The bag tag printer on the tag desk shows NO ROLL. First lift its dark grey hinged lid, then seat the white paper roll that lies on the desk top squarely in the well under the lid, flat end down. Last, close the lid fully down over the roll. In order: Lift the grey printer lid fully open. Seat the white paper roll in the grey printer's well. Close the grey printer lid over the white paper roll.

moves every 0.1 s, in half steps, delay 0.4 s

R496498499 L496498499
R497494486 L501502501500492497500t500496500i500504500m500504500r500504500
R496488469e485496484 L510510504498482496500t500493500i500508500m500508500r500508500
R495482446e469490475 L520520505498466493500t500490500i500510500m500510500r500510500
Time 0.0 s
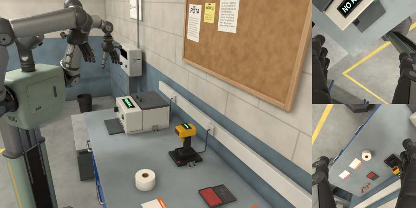C523 R412564523500600499541501591126t500425645i523574647m500574647r477574647e362524470 L422596649499600500459500409126t500576645i523426647m500426647r477426647e406524572

R495474428e462490465 L527528509498452487500t500489500i500510500m500510500r500510500
R494474430e466494466 L534534510497444486500t500491500i500510500m500510500r500510500
R496480445e472496477 L536536511497438486500t500493500i500510500m500510500r500510500
R497488468e484498488 L537538512497436486500t500494500i500511500m500511500r500511500
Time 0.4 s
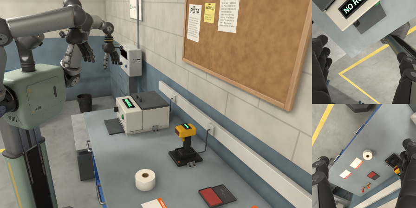C523 R412563519500600499541501591126t500425645i523574647m500574647r477574647e360524468 L424597650501600500468500405120t500570645i523432647m500432647r477432647e406524573

L539540514495438485500t500494500i500511500m500511500r500511500
L537540512494438483500t500493500i500511500m500511500r500511500
L536540511494436483500t500492499i500511500m500511500r500511500
L533538508494438483500t500491499i500512500m500512500r500512500e507502507
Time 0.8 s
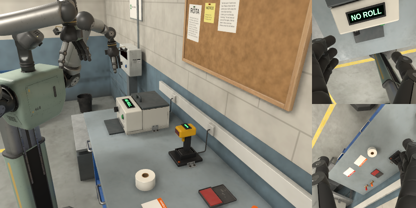C523 R412558505500600499541501591126t500425645i523574647m500574647r477574647e352522461 L432605652512599500512499401098t500560646i523445647m500445647r477445647e407523577

L533538506492438482500t500491500i500512500m500512500r500512500
L531540504491436483500t500490500i500512500m500512500r500512500
L529542504488436484500t500490500i500510500m500510500r500510500
L529542504488438481500t500490500i500505500m500505500r500505500
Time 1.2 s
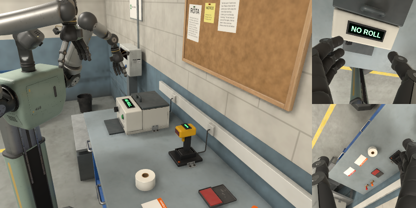C523 R412558505500600499541501591126t500425645i523574647m500574647r477574647e351522461 L442615655522597503556490418077t500553645i523458647m500458647r477458647e409524580

L527542503486440479500t500490500i500504500m500504500r500504500e510506512
L523542502485440481500t500489500e512506514
L521542500485440481500t500496500e516508512
L523542499486442479500t500493499i500505499m500505499r500505499
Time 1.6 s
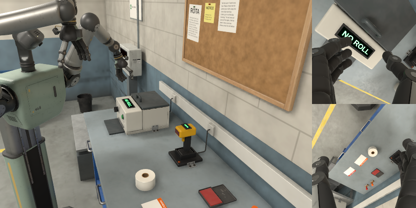C523 R412558505500600499541501591126t500425645i523574647m500574647r477574647e351522461 L450624656532594508585475454053t500542645i523471647m500471647r477471647e412525582

L520540499486446479500t500498500i500500499m500500499r500500499
L517532499488454484500t500495500i500499500m500499500r500499500
L511522499491466489500t500493499i500502500m500502500r500502500
L506512500495482493500t500487497i500506499m500506499r500506499
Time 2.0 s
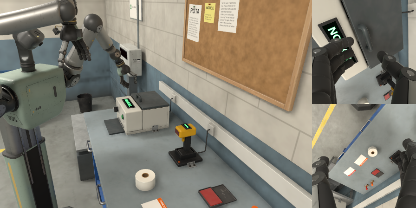C523 R412558505500600499541501591126t500425645i523574647m500574647r477574647e351522461 L456634657541590515591459499042t500533645i523474647m500474647r477474647e415526585

Lt500499500i500499500m500499500r500499500
L496498499
L496496499500500500500
hold
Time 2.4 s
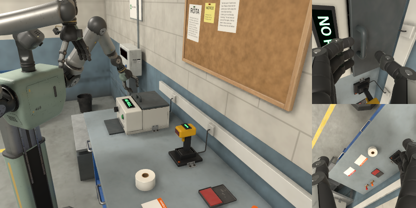C523 R412558505500600499541501591126t500425645i523574647m500574647r477574647e351522461 L460641658545587521582451529034t500527645i523476646m500476646r477476646e420529586

hold
hold
L496498499
R494498497 L493496499
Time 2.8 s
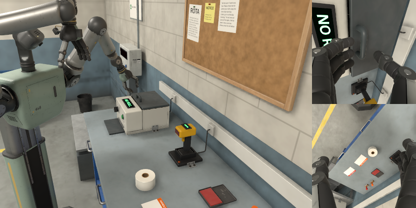C523 R412558505500600499541501591126t500425645i523574647m500574647r477574647e351522461 L460641658545587521581450530034t500527645i523475646m500475646r477475646e420530586

hold
hold
L497498497
hold
L500502497t500498500i500502500m500502500r500502500
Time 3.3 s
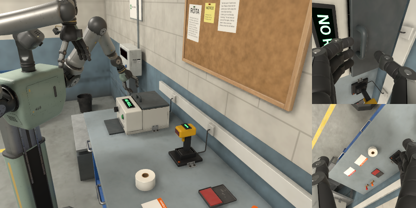C523 R412558505500600499541501591126t500425645i523574647m500574647r477574647e351522461 L460641658545587521581451530035t500527645i523474646m500474646r477474646e420530586

L506514497t500499500i500500501m500500501r500500501
L515530495501498499500t500492498i500503499m500503499r500503499
R496498499 L524544497t500499500i500501500m500501500r500501500e535526513
L528552499t500497499i500502499m500502499r500502499e539532519
L523546502t500490497i500506499m500506499r500506499e535530518
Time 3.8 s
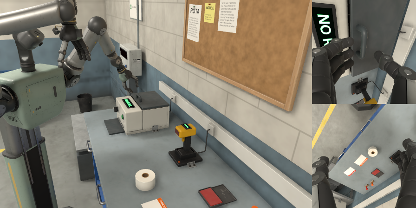C523 R412558505500600499541501591126t500425645i523574647m500574647r477574647e351522461 L460641657545587521581451530035t500527645i523474646m500474646r477474646e420530586

L514532505t500500501i500501500m500501500r500501500
L506512503t500498500i500501500m500501500r500501500
Lt500505502i500499501m500499501r500499501
Lt500503501
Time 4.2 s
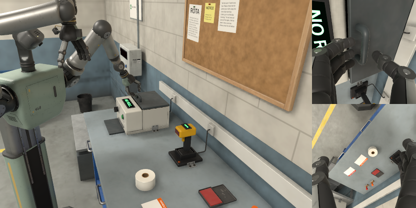C523 R412558504500600499541501591126t500425645i523574647m500574647r477574647e351522461 L466650657545587521581450531030t500524644i523476646m500476646r477476646e427535589

L496498499
Lt500499500i500501500m500501500r500501500
Lt500495500i500505500m500505500r500505500
L500500500
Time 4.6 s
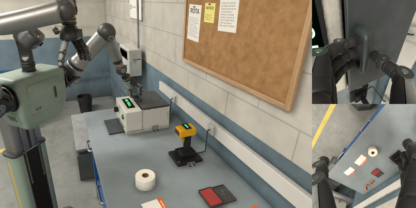C523 R412558505500600499541501591126t500425645i523574647m500574647r477574647e351522460 L468655658545587521581450531025t500521644i523478646m500478646r477478646e430538591

Lt500496500i500505500m500505500r500505500
Lt500496500i500505500m500505500r500505500
L497498500t500495500i500505500m500505500r500505500
L497500500t500501500i500505500m500505500r500505500
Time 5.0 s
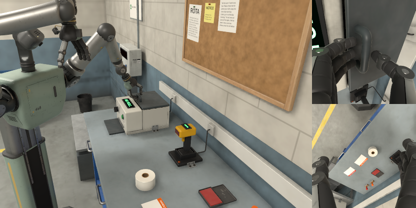C523 R412558505500600499541501591126t500425645i523574647m500574647r477574647e351522460 L468655658545587521581450531024t500521645i523479647m500479647r477479647e431538591

Li500505500m500505500r500505500
Li500505500m500505500r500505500
Li500506500m500506500r500506500
Lt500493498i500502499m500502499r500502499
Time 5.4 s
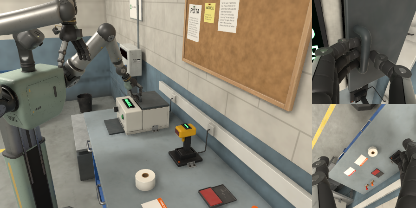C523 R412558504500600499541501591126t500425645i523574647m500574647r477574647e351522460 L468655658545586522581450531014t500517645i523485647m500485647r477485647e431538591

L500492500t500483493i500506496m500506496r500506496
L506476503497500503500t500475488i500511494m500511494r500511494
L512456505493500507500t500476488i500513494m500513494r500513494
L520432508493502510500t500479490i500515494m500515494r500515494
L524428509491502513500r500515494
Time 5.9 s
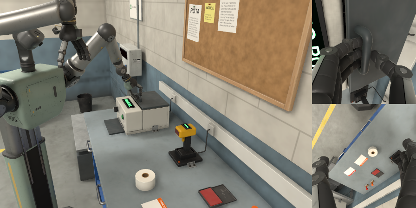C523 R412558505500600499541501591126t500425645i523574647m500574647r477574647e351522460 L468656658545587521581450531011t500519645i523490647m500490647r477490647e431539591

L530426511489502515500r500514494
L536432514489502515500e485488519
L542436516491502513500e490492532
L543440515491500513500e495496541
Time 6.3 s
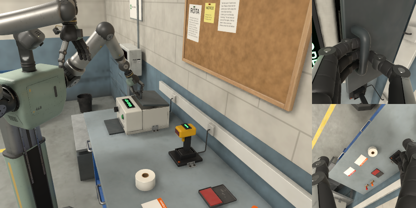C523 R412558505500600499541501591126t500425645i523574647m500574647r477574647e351522460 L471648659541590518584456532006t500513643i523490646m500489646r477489646e428536590

L536450514492500512500e501502541
L526462510496502507500t500479490r500513494e502504534
L511474502
hold
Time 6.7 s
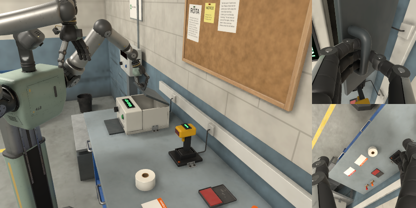C523 R412558505500600499541501591126t500425645i523574647m500574647r477574647e351522460 L480634662530595510589468534004t500514644i523492646m500491646r477491646e425533593

L493488496500500497500
hold
L493492496t500485493i500507497m500508496r500509496
Lt500496498i500502499m500502499r500503499
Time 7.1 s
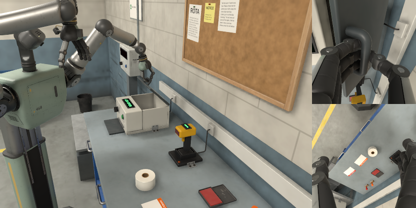C523 R412558505499600499541501591126t500425645i523574647m500574647r477574647e350522460 L487628665523597507591476535003t500513644i523493646m500492646r477491646e425534600

Lt500501500i500499500m500499500r500499500
L493490496
L493486493t500500499i500499500m500499500r500499500
L488472489t500500499i500499499
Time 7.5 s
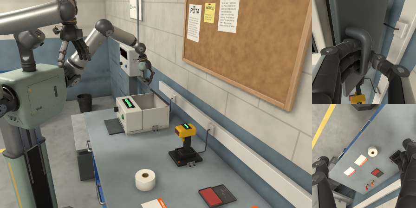C523 R412558505500600499541501591126t500425645i523574647m500574647r477574647e350522460 L487628665523597506591476535004t500514644i523493646m500492646r477491646e425534600

L483460477t500501499i500498499m500498499r500498499
L482460448503500494500t500504499i500491499m500491499r500491499
L482476424505500488500t500509500i500487501m500487500r500488500
L486502406508500483500t500512501i500485501m500486501r500487501
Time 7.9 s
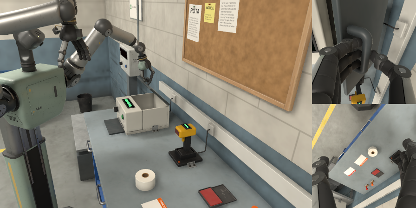C523 R412558505500600499541501591126t500425645i523574647m500574647r477574647e350522460 L486627665524597507591476535012t500518645i523490646m500489647r477488647e424533600

L493530410508500480500t500512501i500488501m500488501r500489501e482500410
L507554444506500481500t500508500r500492500e505514447
L526558483505500486500t500503500e529524483
L547524510504498493500i500498500e533520508
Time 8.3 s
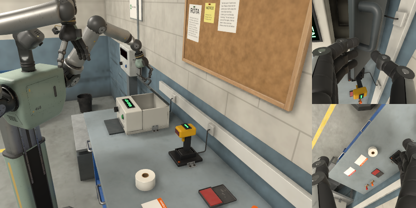C523 R411557504500600499541501591126t500425645i523574647m500574647r477574647e351522460 L483620652530595509589468534026t500523644i523480646m500480646r477480646e419529588

L562484524503498497500
L568454527503500497500
L571440526504500496500
L575444528504498496500r500502500
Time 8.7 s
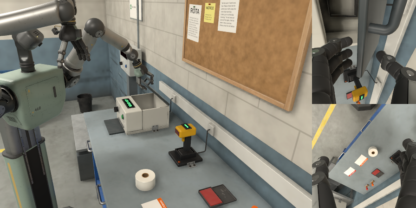C523 R412558504500600499541501591126t500425645i523574647m500574647r477574647e351522460 L487631642541590514584456532043t500532645i523471647m500471647r477470647e419531576

L579456529504498496500
L582468531504498496500m500502499
L578478530504498496500
L562486524i500502499r500502500
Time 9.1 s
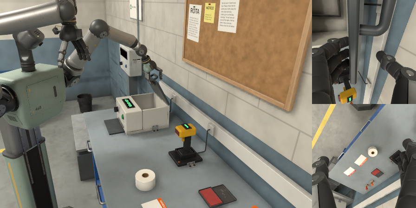C523 R412558505500600499541501591126t500425645i523574647m500574647r477574647e351522461 L503621648543589516583454532045t500532645i523469647m500469647r477469647e424533581

L539490517503500497500i500501500
L517492508m500502500r500503500
hold
hold
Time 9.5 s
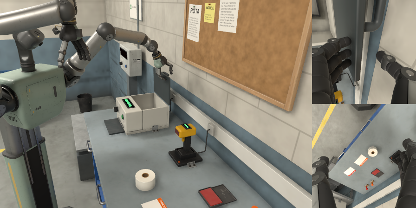C523 R412558505500600499541501591126t500425645i523574647m500574647r477574647e351522461 L521616655544588519582452532044t500532645i523469647m500470646r477469647e430537590

Lm500501500
L496494499t500502500i500498500m500497500r500499499
L491478498t500505500i500495500m500494500r500495499
R496500499 L483458490t500509500i500491500m500490500r500490500
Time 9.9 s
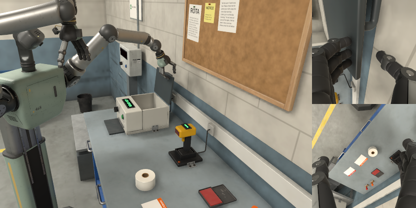C523 R412558504500600499541501591126t500425645i523574647m500574647r477574647e351522460 L525615657545587520581451531043t500532645i523470647m500471646r477470647e432540594

L467448470499504501500t500511500i500489500m500489500r500488500e467470489
L454448450496510504500t500512500i500488500m500488500r500488500e460464482
L447468427492516509500t500512500i500488500m500488500r500488500
L448494415489520512500t500513500i500488500m500488500r500488500
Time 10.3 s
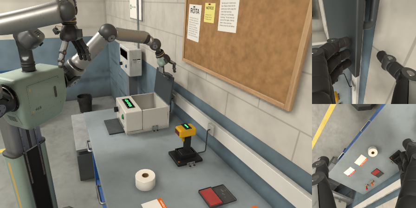C523 R412558505500600499541501591126t500425645i523574647m500574647r477574647e351522460 L524612656545587520581451531049t500534645i523467647m500468646r477468646e432539593

L459516406488522516500t500513500i500489500m500488500r500488500
L470530405487524518500t500513500i500489500m500489500r500488500
L480540406485526519500t500513500i500489500m500489500r500488500
L484544407487528520500t500513500i500488500m500489500r500489500
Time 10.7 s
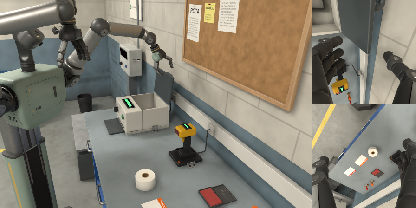C523 R411558504500600499541501591126t500425645i523574647m500574647r477574647e350522460 L515604644543590512586455526076t500547645i523453647m500453647r477454647e423532588

L484544404488528519500t500510500m500491500r500491500
L484544404487528518500t500507500e516512503
L484544404488528516500
L486542406489528515500t500501500i500499500
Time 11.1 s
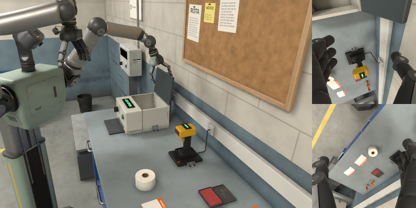C523 R412558504500600499541501591126t500425645i523574647m500574647r477574647e351522460 L509612623531595497594470513104t500562645i523439647m500439647r477439647e421530584

L488542403491530510500
L488542403492530509500
L488540403493530507500e528532463
L488538403495530506500e530542449
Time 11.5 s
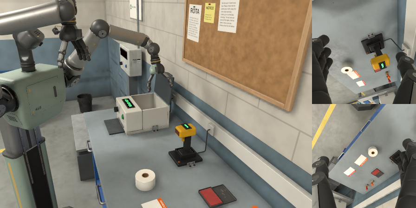C523 R412558504500600499541501591126t500425645i523574647m500574647r477574647e351522460 L506622602516597484598483494120t500570645i523433647m500432647r477432647e424533583

L487538402494530503500e526544445
L488540400496532502500
L487538402494532500500
L487540404494530500500
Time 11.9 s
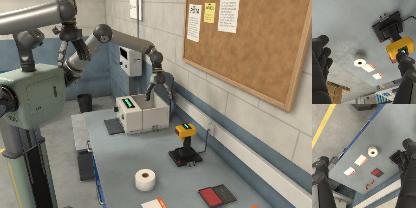C523 R412558505500600499541501591126t500425645i523574647m500574647r477574647e351522460 L504632581505597476595489473120t500570645i523432647m500432647r477432647e429538577

L486542406496530499500
L484544404497530500500
L486544406496530502500
L484546407494530500500
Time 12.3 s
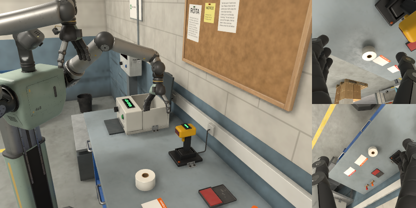C523 R412558504500600499541501591126t500425645i523574647m500574647r477574647e351522460 L501641560497596473587489451120t500570645i523432647m500432647r477432647e433546566

L483548409496528499500
L481548407496528499500
L481548407496528499500
L482550410497528500500
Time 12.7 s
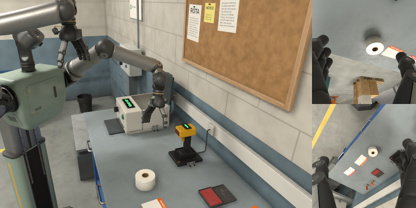C523 R412558504500600499541501591126t500425645i523574647m500574647r477574647e351522461 L499651539490595472573488433120t500570645i523432647m500432647r477432647e435554557

L482552410497528500500
L482552410494528500500
L482550416494526500500
L484544423497524500500
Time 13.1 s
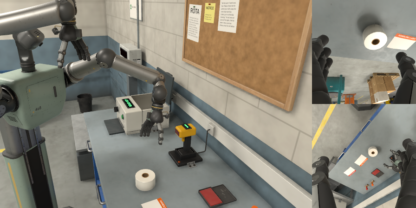C523 R412558504500600499541501591126t500425645i523574647m500574647r477574647e351522461 L495662518484595472557486419120t500570645i523432647m500432647r477432647e437564549

L486534441497518500500
L490522464497512500500e530592527
L494508486e520562526
Le509526514
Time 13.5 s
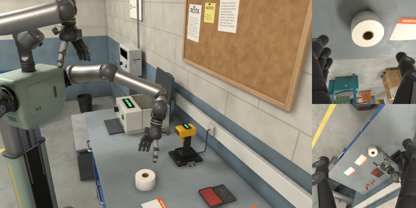C523 R412558504500600499541501591126t500425645i523574647m500574647r477574647e351522461 L491674499477594474539485409120t500570645i523432647m500432647r477432647e440581544

hold
L493496502499500499500
L493498502
hold
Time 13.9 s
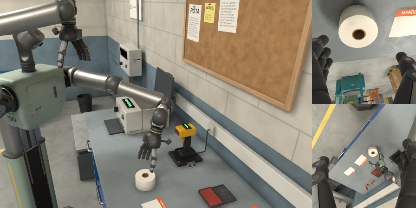C523 R412558504500600499541501591126t500425645i523574647m500574647r477574647e350522460 L490679492475594476532484406120t500570645i523432647m500432647r477432647e445598548

hold
hold
hold
L493498505
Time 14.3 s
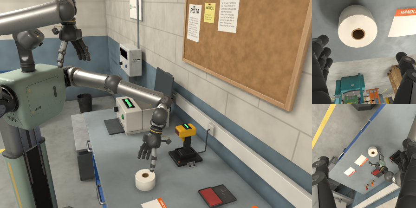C523 R411558504500600499541501591126t500425645i523574647m500574647r477574647e350522461 L490678492475594475532483407120t500570645i523432647m500432647r477432647e445598547

L492498506
hold
hold
hold
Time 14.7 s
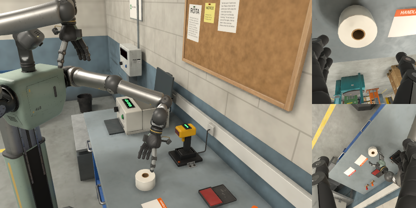C523 R412558504500600499541501591126t500425645i523574647m500574647r477574647e350522461 L490678492475594475532483407120t500570645i523432647m500432647r477432647e445598547

L492508503506500497500t500499500m500501500r500501500
L492520503513500495500t500498500
L489534501519500491500t500494502i500502501m500503501r500503501e491520483
Re506502500 L490544502524500489500t500500499i500499500m500499500r500499500e486522479
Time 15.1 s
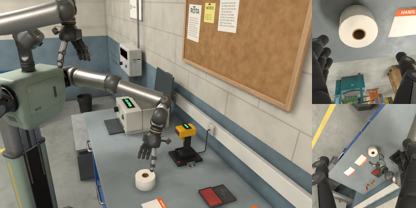C523 R411558504500600499541501591126t500425645i523574647m500574647r477574647e350522461 L490678492475594475532483407120t500570645i523432647m500432647r477432647e444597546

L486556501522500490500t500497500i500501500m500502500r500502500e488534481
L485564502517500494500t500494502i500503501m500504501r500503501e492546490
L489552501t500492502i500505501m500505501r500505501
L490540502t500503499i500500499m500498499r500499499
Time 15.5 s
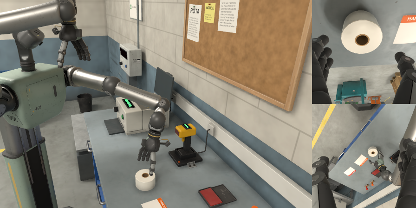C523 R412557504500600499541501591126t500425645i523574647m500574647r477574647e351521461 L489684492480597485531492405115t500567646i523432647m500434647r477433647e443599544

L492520503t500506498
hold
hold
Lr500499500
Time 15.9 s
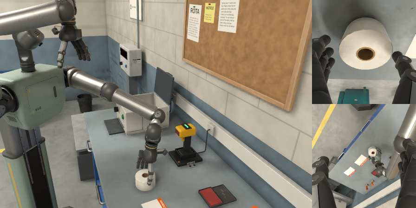C523 R412558504500600499541501591126t500425645i523574647m500574647r477574647e350522461 L488697492483598495531500405107t500562647i523435648m500437648r477436648e440606541

Lt500497500i500502500m500502500r500502500
L496500504t500493500i500505500m500506500r500506500
Lt500490500i500508500m500509500r500509500
L494500503t500490500i500510500m500510500r500510500
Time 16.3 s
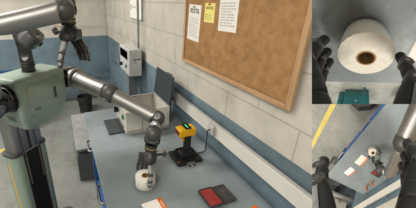C523 R411558504500600499541501591126t500425645i523574647m500574647r477574647e350522461 L487698492484599495531500405117t500568645i523433647m500433646r477434646e440607540

L493500502t500493500i500511500m500511500r500511500
Lt500507500i500511500m500511500r500511500
L494500503i500511500m500501500r500512500
L494500503i500511500r500511500
Lt500492500i500501500m500503500r500501500
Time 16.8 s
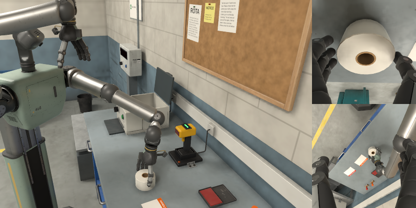C523 R412558504500600499541501591126t500425645i523574647m500574647r477574647e350522461 L487699492484599495531500405100t500560645i523441647m500442646r477442646e440608541

Lt500479501i500503500m500510500r500504500
Lt500469500i500507500m500515500r500509500
L494496503t500471500i500512500m500515501r500515500
L496480504t500469498i500517498m500521499r500521498
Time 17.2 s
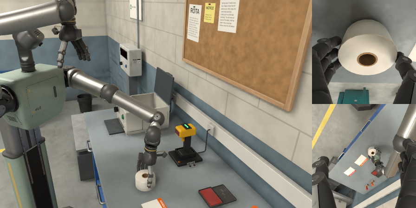C523 R411558504500600499541501591126t500425645i523574647m500574647r477574647e350522461 L487699492484598495531500405101t500566645i523455647m500447646r477454646e440608541

L496462507497500500500i500518498r500522498
L498442523492502503500
L498430544483502506500t500469499i500516499
L501426558479500508500
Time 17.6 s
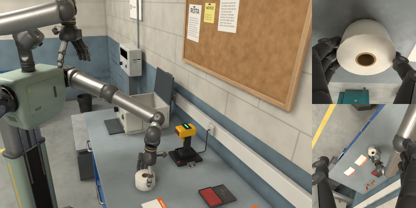C523 R412558504500600499541501591126t500425645i523574647m500574647r477574647e350522461 L487699492484598495531500405092t500559645i523454647m500448646r477452646e440608540

L503434559478498510500e511440524
L502452551482500508500e520454534
L500468535488500508500e520472534
L498484517e518494525
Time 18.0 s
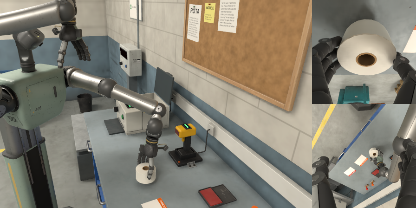C523 R412558504500600499541501591126t500425645i523574647m500574647r477574647e350522461 L488689496481598489530495405092t500559644i523456646m500450646r477453646e438597537

L497492506e508500512
hold
hold
hold
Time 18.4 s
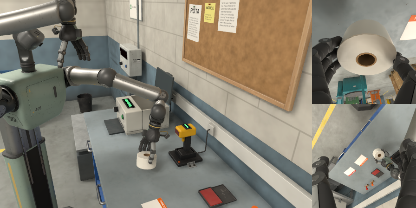C523 R412558504500600499541501591126t500425645i523574647m500574647r477574647e350522461 L489678506475594476531484406092t500559645i523456647m500450646r477453647e439586541

hold
L499498501
hold
L499498501
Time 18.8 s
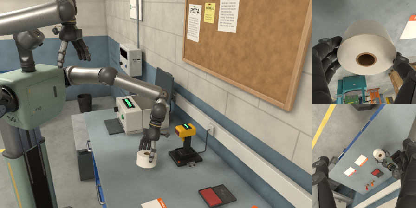C523 R412558504500600499541501591126t500425645i523574647m500574647r477574647e350522461 L489678507475594475532484407092t500559645i523456647m500450646r477453647e440585542

hold
hold
hold
L498488520499506499500
